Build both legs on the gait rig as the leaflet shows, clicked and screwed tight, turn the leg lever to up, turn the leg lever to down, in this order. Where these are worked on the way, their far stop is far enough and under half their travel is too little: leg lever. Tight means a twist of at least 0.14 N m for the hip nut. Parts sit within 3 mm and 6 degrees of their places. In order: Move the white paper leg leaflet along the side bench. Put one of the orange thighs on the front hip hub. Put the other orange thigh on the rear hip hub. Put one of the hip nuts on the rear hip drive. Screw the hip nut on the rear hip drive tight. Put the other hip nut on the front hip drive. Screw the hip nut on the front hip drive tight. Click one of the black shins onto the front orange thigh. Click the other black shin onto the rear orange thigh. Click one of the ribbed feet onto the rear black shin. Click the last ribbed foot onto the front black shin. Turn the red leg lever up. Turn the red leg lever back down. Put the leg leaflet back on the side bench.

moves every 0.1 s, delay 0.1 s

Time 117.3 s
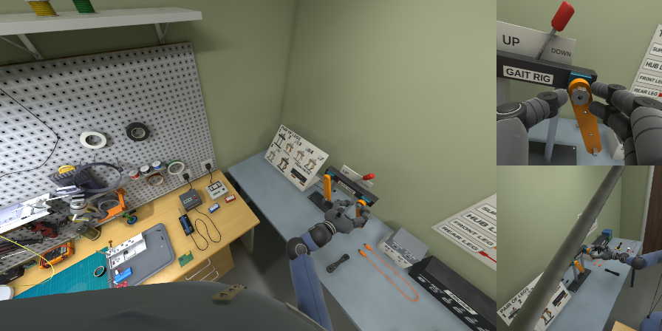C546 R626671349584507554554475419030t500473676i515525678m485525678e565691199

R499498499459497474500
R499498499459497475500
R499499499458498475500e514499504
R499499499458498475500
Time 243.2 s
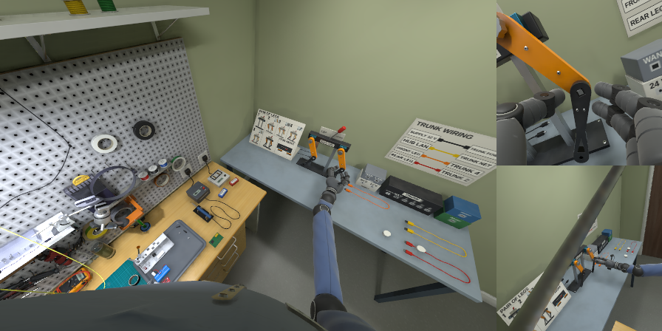C546 R650703431557500582572549450039t500468676i515530678m485530678e571687255

Rt500504500i500496500m500495500
Rt500504500i500496500m500495500
Rt500504500i500496500m500495500
Rt500504500i500496500m500495500
Rt500504500i500496500m500495500
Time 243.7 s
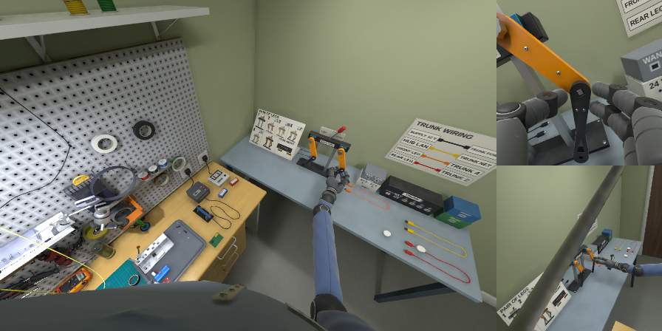C546 R650703431557500582572549450029t500473676i515526678m485525678e571687255

Rt500504500i500501500m500500499
Rt500510497i500492498m500492497
Rt500521491i500483494m500483493
Rt500529486i500475490m500475490
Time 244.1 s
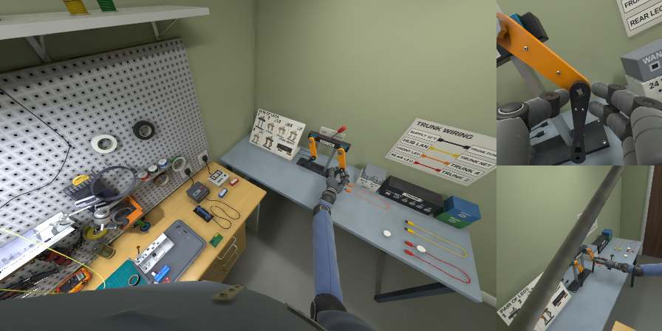C546 R650703431557500582572549450026t500476676i515525678m485523678e571687255

Rt500526488i500478492m500479492
Rt500528486i500477491m500477491
hold
R500498500500501500500
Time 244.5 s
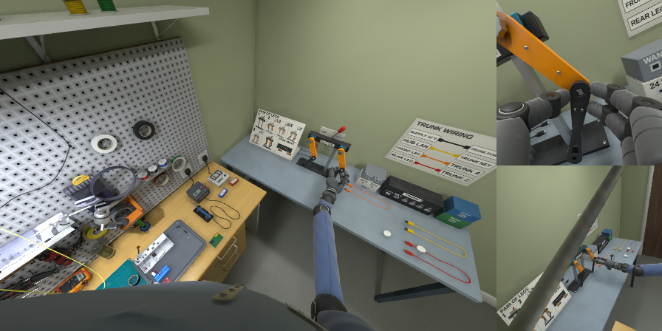C546 R650703431557500582572548451023t500477676i515524677m485521677e571687255

R501498501
R502498503
R503498505
R505497506
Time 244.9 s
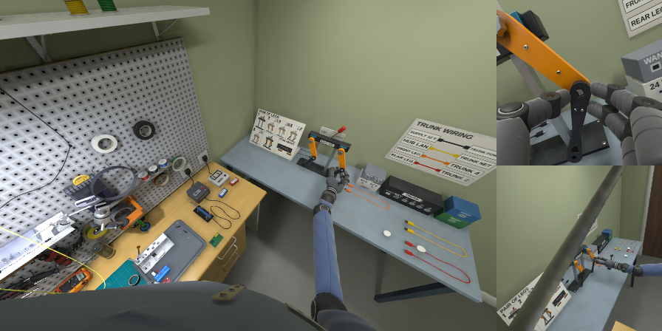C546 R650704432557500582572548450023t500477675i515524677m485521677e572687256

R506497508
R506497508
hold
hold
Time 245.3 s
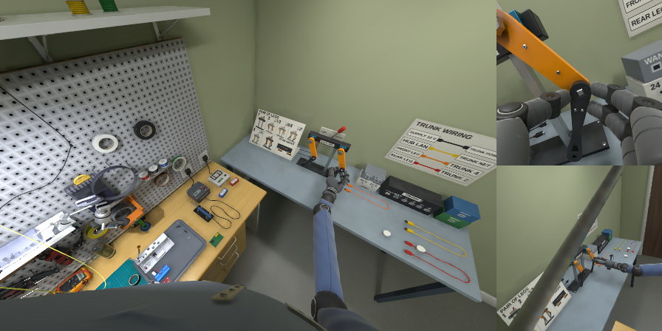C546 R651704433557500582572548450023t500477675i515524677m485521677e572686258

R503497503
R500497500
R498497497
R496497495
R496497495
